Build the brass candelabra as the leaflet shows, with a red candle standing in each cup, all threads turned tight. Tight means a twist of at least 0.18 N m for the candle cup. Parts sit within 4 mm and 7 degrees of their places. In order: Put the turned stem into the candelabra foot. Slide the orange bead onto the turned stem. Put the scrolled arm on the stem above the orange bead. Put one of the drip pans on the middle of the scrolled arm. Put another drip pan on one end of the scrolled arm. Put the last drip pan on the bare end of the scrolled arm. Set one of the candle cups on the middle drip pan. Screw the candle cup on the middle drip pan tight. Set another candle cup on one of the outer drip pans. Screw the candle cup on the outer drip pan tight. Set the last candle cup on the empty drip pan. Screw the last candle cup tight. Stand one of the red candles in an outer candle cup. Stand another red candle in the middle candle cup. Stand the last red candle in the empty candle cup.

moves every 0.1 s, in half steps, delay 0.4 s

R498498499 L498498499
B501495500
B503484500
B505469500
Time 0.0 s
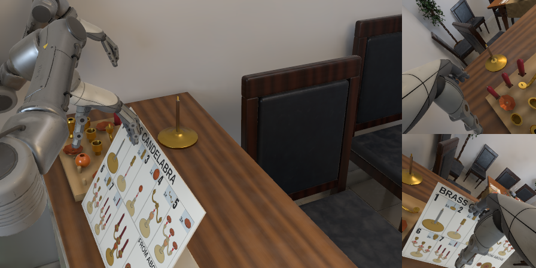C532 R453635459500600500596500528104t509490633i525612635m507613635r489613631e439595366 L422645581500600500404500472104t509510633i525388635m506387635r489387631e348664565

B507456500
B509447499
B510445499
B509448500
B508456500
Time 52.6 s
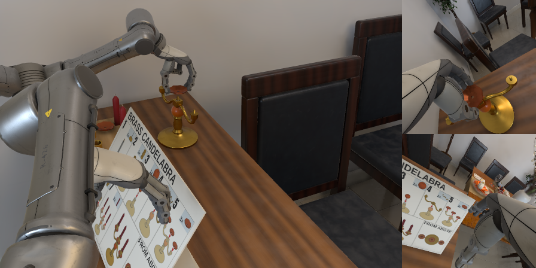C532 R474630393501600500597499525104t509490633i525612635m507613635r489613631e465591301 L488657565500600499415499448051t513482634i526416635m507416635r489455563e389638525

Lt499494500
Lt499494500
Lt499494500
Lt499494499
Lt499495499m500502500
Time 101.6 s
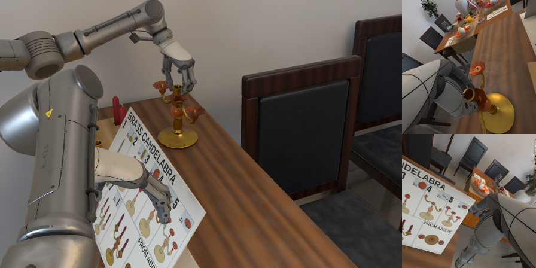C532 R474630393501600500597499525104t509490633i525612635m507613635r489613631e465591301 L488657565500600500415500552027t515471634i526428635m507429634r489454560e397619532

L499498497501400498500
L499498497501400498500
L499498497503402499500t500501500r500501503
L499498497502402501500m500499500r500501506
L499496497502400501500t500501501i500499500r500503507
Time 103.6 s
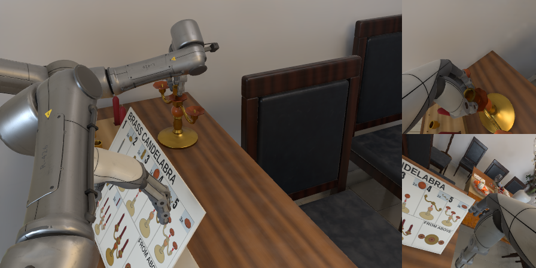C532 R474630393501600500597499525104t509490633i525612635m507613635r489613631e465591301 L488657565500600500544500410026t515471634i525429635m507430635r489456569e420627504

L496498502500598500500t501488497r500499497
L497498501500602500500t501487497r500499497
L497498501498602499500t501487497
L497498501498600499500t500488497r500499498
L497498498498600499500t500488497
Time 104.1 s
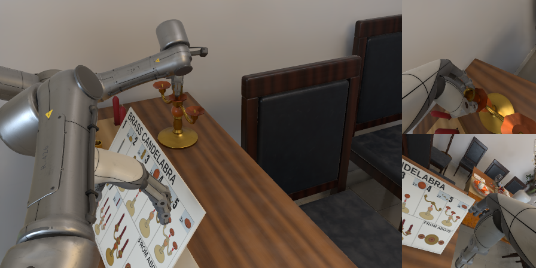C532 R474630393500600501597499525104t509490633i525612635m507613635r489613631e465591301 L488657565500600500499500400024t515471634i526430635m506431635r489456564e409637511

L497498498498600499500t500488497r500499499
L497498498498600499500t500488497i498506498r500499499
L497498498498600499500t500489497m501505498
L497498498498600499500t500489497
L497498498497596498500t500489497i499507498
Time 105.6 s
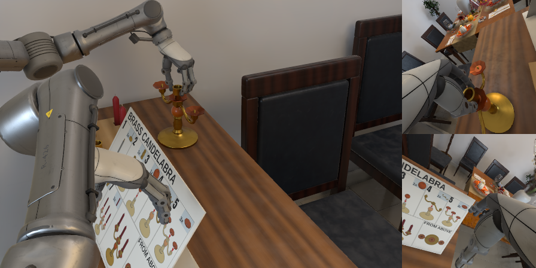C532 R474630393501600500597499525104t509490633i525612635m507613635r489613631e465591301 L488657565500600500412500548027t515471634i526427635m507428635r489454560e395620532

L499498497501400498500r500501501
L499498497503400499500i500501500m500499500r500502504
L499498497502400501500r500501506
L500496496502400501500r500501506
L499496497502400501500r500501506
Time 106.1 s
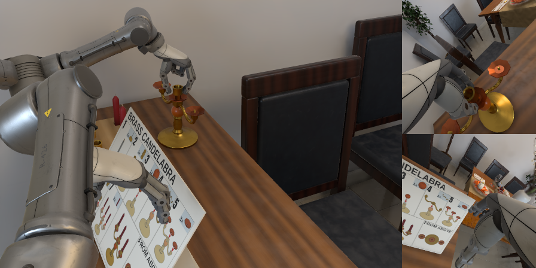C532 R474630393501600500597499525104t509490633i525612635m507613635r489613631e465591301 L487657565500600499404500472033t515474634i526424635m507426635r489454560e386635529

L498496496502400501500r500501505
L498496496503400502500i500499500r500501504
L499496497502404504500i500502500m500501500
L498496496501422503500i500505500m500504500
L498496496502444501500
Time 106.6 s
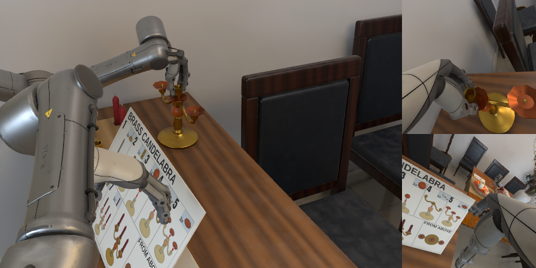C532 R474630393501600500597499525104t509490633i525612635m507613635r489613631e465591301 L487657565501600499465499406033t515474634i526425635m507425635r489456567e399640517

L497496498502468501500i500504500m500504500
L497496498502492501500t500496500i500501500m500501500
L497498498502518501500t501491498i499503499m500502499r500500498
L498498499500542500500t501488498i499504499m500503499r500500497
L497498501500568500500t501491498m500502499r500500497e441546536
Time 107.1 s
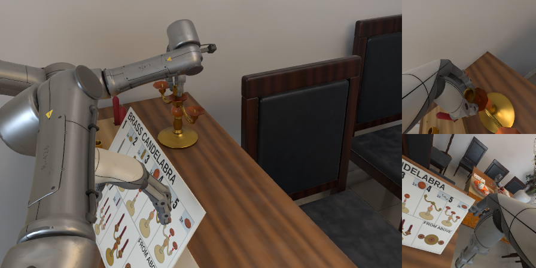C532 R474630393501600500597499525104t509490633i525612635m507613635r489613631e465591301 L488657565501600499539499408030t514475634i526429635m507428635r489457571e419628506

L497498501500588500500t500491498i499505498m500502499r500500497
L497498501500598500500t500490498i499506498m500503499r500500497
L497498501498600499500t500490497r500500497
L497498501498600499500t500490497r500500497
L497498498498600499500t500490498r500499497e433500552
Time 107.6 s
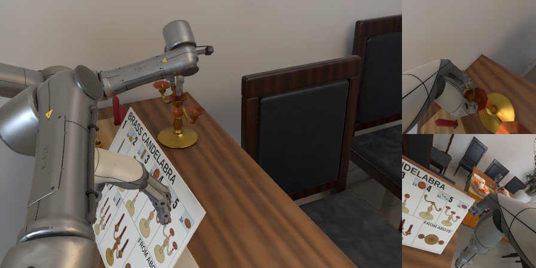C532 R474630393501600501597499525104t509490633i525612635m507613635r489613631e465591301 L488657565500600500516500401026t515472634i525430635m507430634r489457568e412634509

L497496498499600497500t500490498r500499497
L497498498499600497500t500491498
L497498498498600499500t499491498r500499498
L497498498498600499500t499491498
L497498498498600499500t499491498r500499499
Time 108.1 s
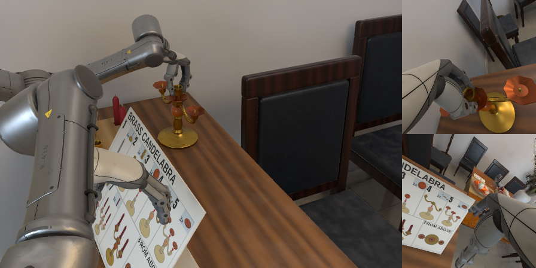C532 R474630393501600501597499525104t509490633i525612635m507613635r489613631e465591301 L488657565499600500432499427025t515471634i525429635m507430634r489456564e393640522

L497496498498596499500t499491498r499498499
L498496496498580499500t499491498
L496496495498556499500t499494499i500505499m500503499r500499500
L496496495498532499500t500498500i500502500m500501500r501501500
L496496495498510499500t500500499i500499500m500499500r501501501
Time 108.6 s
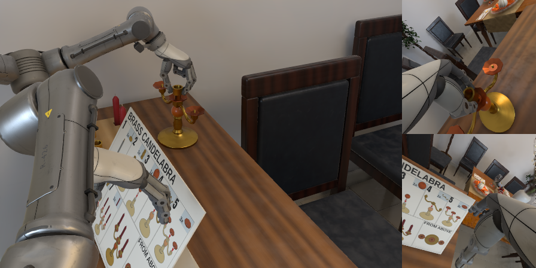C532 R474630393501600500597499525104t509490633i525612635m507613635r489613631e465591301 L488657565499600501401499510025t515470634i525429635m507430634r489455561e387629532

L495496497499484502500t500500499
L495498497499458502500t500501500i500499500m500499500
L497498498500432500500i500499500m500499500
L498498499501412498500t500502501i500498500m500499500e461566487
L498498499501402498500t500501500
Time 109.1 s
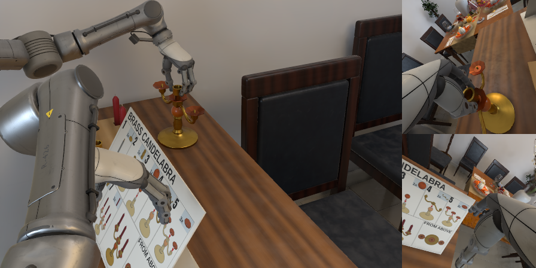C532 R474630393501600500597499525104t509490633i525612635m507613635r489613631e465591301 L488657565501600500415501552026t515471634i526429635m507429635r489454561e396619533

L499498497500400500500
L499496497500400500500
L499498497503400499500m500499500r500501500
L499498497503400499500r500502505
L499496497502400501500t500501500
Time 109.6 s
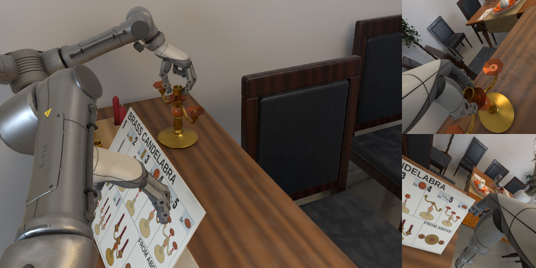C532 R474630393501600500597499525104t509490633i525612635m507613635r489613631e465591301 L487657565500600500401500490031t515473634i526426635m507427635r490454561e386632531

L499496497502400501500i500499500m500499500r500501506
L499496497503400502500r500500505
L498496496502400504500
L498496496501404503500t500501500i500502500m500501500r500500503
L498496496502422501500i500505500m500504500
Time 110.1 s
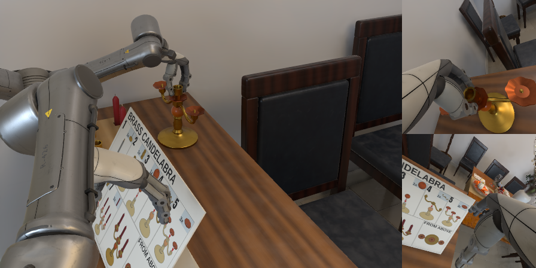C532 R474630393501600500597499525104t509490633i525612635m507613635r489613631e465591301 L487658565501600499449499414032t515473634i526425635m507426635r490456565e395640520

L498494496503444502500
L497494498503470502500i500504500m500504500
Lt500497500i500501500m500499500
L497498498t501492499i500502499m500501499r500500498
Lt501487498i499504499m500504499r500500497
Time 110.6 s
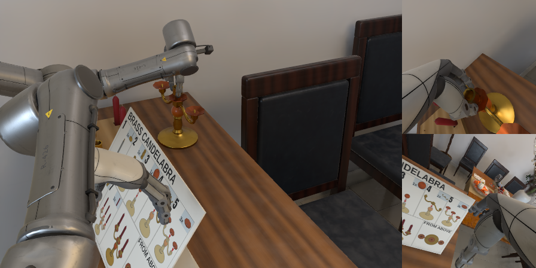C532 R474630393501600500597499525104t509490633i525612635m507613635r489613631e465591301 L487658565501600499532499405032t514475634i526426635m507426635r490456571e416630507

Lt501488498i499505499m500505499
Lt501489498i499506499r500500497
L497498501500510500500t501488497i499507498m500504499r500500497
L497498501498530499500t501488497r500500497
L497498501498554499500t501488497i499507498r500500497e453540529
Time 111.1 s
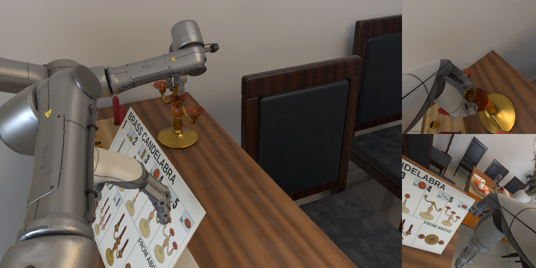C532 R474630393501600500597499525104t509490633i525612635m507613635r489613631e465591301 L487657565500600500544500410027t515472634i526430635m507430634r490456569e420627505

L497498501500578500500t500488497r500499497
L497500501500594500500t500488498r500499497
L497500501498600499500t500488498
L497498501498600499500t500489498r499499498e423518553
L498498499498600499500t500489497
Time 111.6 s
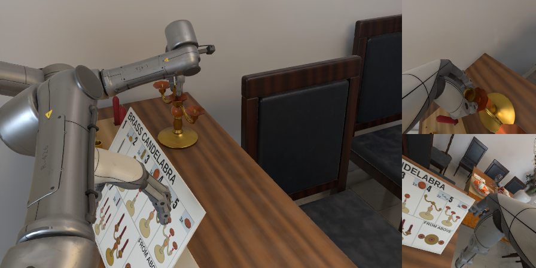C532 R474630393501600501597499525104t509490633i525612635m507613635r489613631e465591301 L487657565500600500524500403025t515472634i525430635m507432634r490456565e414632509

L498500499498600499500t500489497r499499499
L499500497499598497500t500489497i499508498r500499499
L498500496499600497500t500489497
L498500496498600499500t500489497
L498500496497600501500t500490498
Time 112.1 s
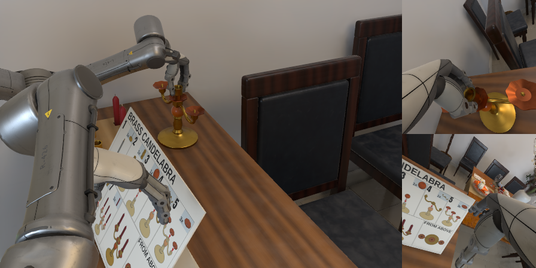C532 R474630393501600500597499525104t509490633i525612635m507613635r489613631e465591301 L488657565499600500438499421024t515471634i525430635m507432635r489455561e393640522

L496500495496598500500t500490498
L496498495497588498500t500490498
L496498495498568499500t500490498m500505498
L494498494498544499500t500495499i500504499m500502499
L494498494499520502500t500499500i500499500m500500501
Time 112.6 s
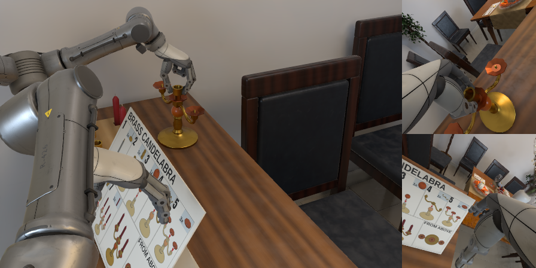C532 R474630393501600500597499525104t509490633i525612635m507613635r489613631e465591301 L488657565499600501400499501024t515471634i526429635m507431635r489454560e387630532

L493498496499496502500t500501500m500499500
L495498497500472500500
L495500497500446500500t500501500i500499500m500499500
L497500498499420502500t500501500m500499500
L497498498500406500500t500502500i500497500m500498500e467562485
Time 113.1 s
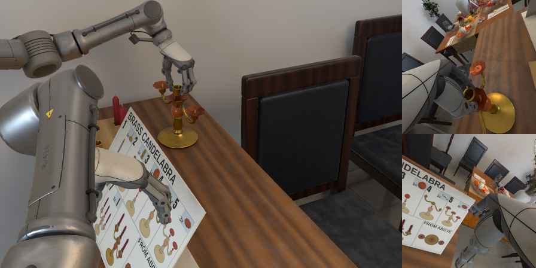C532 R474630393501600500597499525104t509490633i525612635m507613635r489613631e465591301 L488657565500600500414500552026t515471634i526429636m507430635r489454560e396618533

L498498499501400498500m500499499
L499498497501398498500
L499498497501398498500
L499498497500400500500m500499501r500502505
L499496497502400501500m500498501
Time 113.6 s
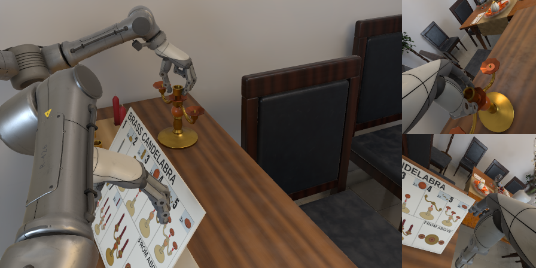C532 R474630393501600500597499525104t509490633i525612635m507613635r489613631e465591301 L487657565499600500400499500030t515473634i526426636m507427635r489454560e386630533

L499496497502398501500r500501506
L499498497502400501500r500501506
L498498496502400501500r500501506
L498496496503398502500
L499496494503410502500i500504500m500504500
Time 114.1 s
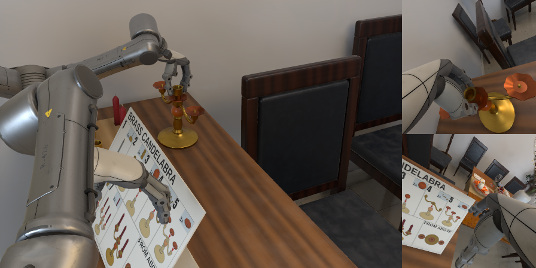C532 R474630393501600500597499525104t509490633i525612635m507613635r489613631e465591301 L487658565500600499440499420033t515474634i526424636m507425635r489455564e392639523

L499496494502432501500i500506500m500505500
L497496498502456501500i500506500m500505500
Lt500496499i500502499m500501499
L496496500502506501500t501491499i499502499m500502499r500500498
L497498498500528500500t501486497i499504498m500504498r500500497
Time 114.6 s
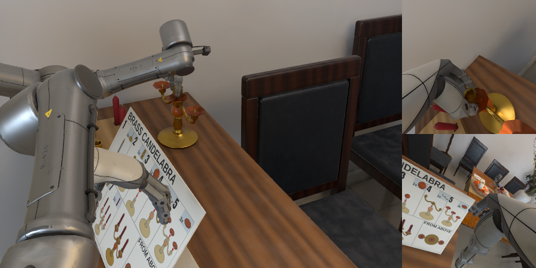C532 R474630393501600500597499525104t509490633i525612635m507613635r489613631e465591301 L487658565501600499526499403034t514475634i526425636m507425635r489457571e414632509

L497498501500554500500t501491498i499503499m500503499r500500497
L497498501500580500500t500491498i500504499r500500497e432546542
L497498501500594500500t500490498i500505499m500502499r500500497
L497498501500600500500t500489498m500503499r500500497
L498498499498600499500t500489498i499506499r500499497
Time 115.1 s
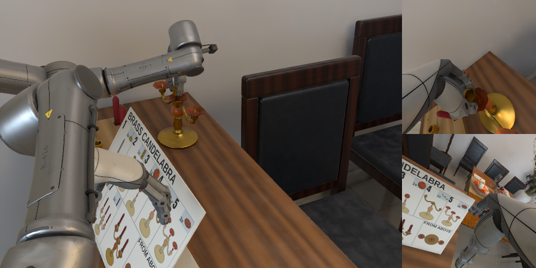C532 R474630393501600500597499525104t509490633i525612635m507613635r489613631e465591301 L488657565500600500535500406026t515472634i525430635m507430634r489456569e417629507

L498498499498600499500t500489497m500504499r500499497e430502552
L498498499498600499500t500489497i499508498r500499497
L498498499498600499500t500489498i499508498r500499497
L497498498497600498500t500490498
L498498496497600498500t500489498r500499498
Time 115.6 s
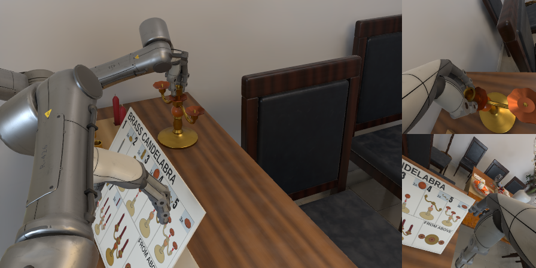C532 R474630393501600500597499525104t509490633i525612635m507613635r489613631e465591301 L488657565499600500455500411025t515471634i526429635m507431634r489456565e397640519

L498498496498600499500t500490498m500505499r500499499
L496498495498600499500t500490498
L496498495497588498500t500490498r500499500
L496498495497568498500t500490497m500505498
L494498494498544499500t500495499i499504499m500502499
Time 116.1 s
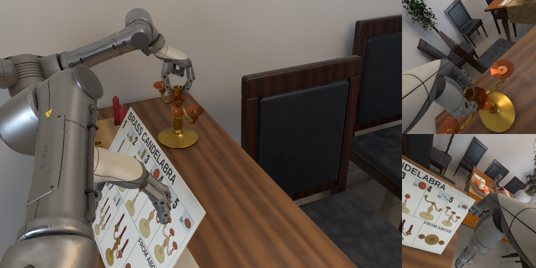C532 R474630393501600500597499525104t509490633i525612635m507613635r489613631e465591301 L488658565499600501402499483024t515470634i526429635m507430635r489455561e385632531

L494498494500522500500t500499500i500499500m500499500r500501500
L494498494500496500500t500501500
L494498494500472500500i500499500m500499500
L495498497500446500500t500501500
L497498498500420500500t500501500i500499500m500499500
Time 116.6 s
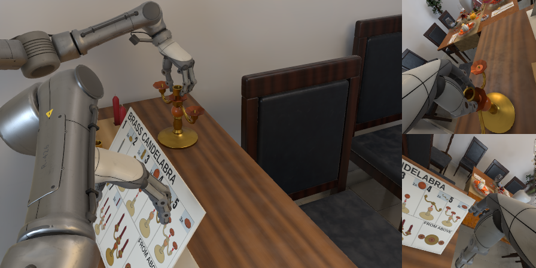C532 R474630393501600500597499525104t509490633i525612635m507613635r489613631e465591301 L488658565500600500413500550025t515470634i526429635m507430635r489453560e395618534

L497498498500406500500t500503500i500497500m500498500e467562485
L499498497500402500500i500497500m500498500
L499498497501400498500
L499498497501400498500r500500502
L499498497500400500500i500501500m500499500r500501506
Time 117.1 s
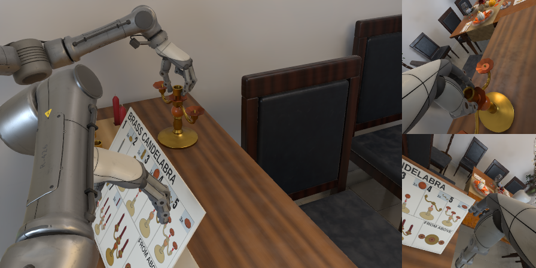C532 R474630393501600500597499525104t509490633i525612635m507613635r489613631e465591301 L488658565500600500401499517029t515472634i526426636m506427635r489454560e387626534

L500496496502400501500
L500498496502400501500r500501506
L499498497502400501500r500501505
L498496496502400501500r500501505
L498496496503400502500
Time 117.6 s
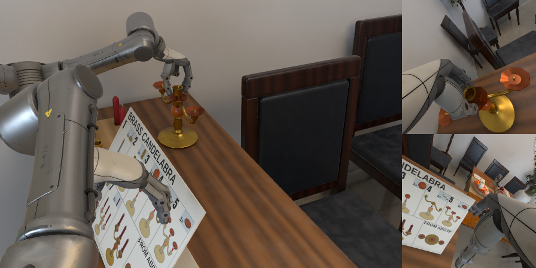C532 R474630393501600500597499525104t509490633i525612635m507613635r489613631e465591301 L487658565500600499427499432034t514474634i526423636m506425635r489455562e389638526

L498496496503410502500t501496500i499505500m500504500
L498496496501432503500t500499500i499506500m500505500
L498498496501458503500i500506500m500505500
L497496498502482501500t500497499i500501499m500500499
Lt501492499i500502499m500501499r500500498
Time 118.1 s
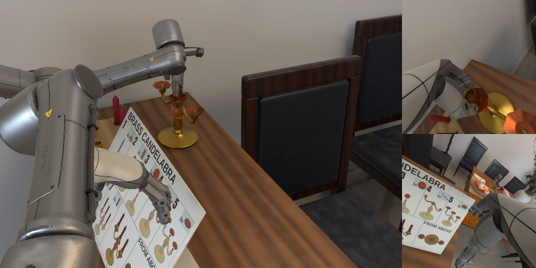C532 R474630393501600500597499525104t509490633i525612635m507613635r489613631e465591301 L487658565501600499511499401035t514475634i526424636m506424635r489456571e409634512

Lt501488497i499504498m500502498r500500497
Lt501489498m500503499r500500497
L496498500500510500500t501489497r500500497
L497498501500528500500t501489498i499505499m500502500r500500497
L497498501500554500500t501489498i499506499m500503500r500500497e453536532
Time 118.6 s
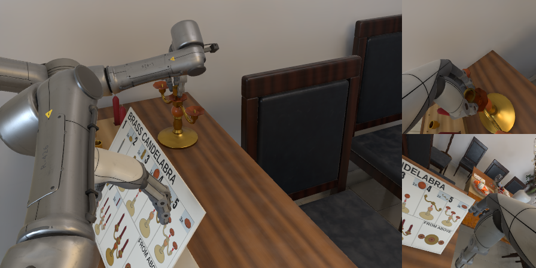C532 R474630393501600500597499525104t509490633i525612635m507613635r489613631e465591301 L487658565500600500544500410028t515474634i526430635m506429635r489456571e419626506

L497498501500580500500t501489498r500499497
L496498502498594499500t500489497i500507498m500503499r500499497
L497498501498598499500t500489497r500499497
L498498499500600500500t500489497r500499497e421516551
L498498499498602499500t500489497
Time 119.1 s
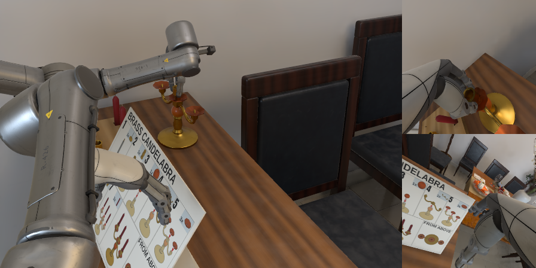C532 R474630392500600501597499525104t509490633i525612635m507613635r489613631e465591301 L488658565500600500524500403025t515471634i525430635m506431634r489456566e413632510

L497498498498600499500t500489498r500499498
L497498498499600497500t500489498r500499499
L498498496498600499500t500490498
L498498496498600499500t500490498
L498498496497600498500t500491497
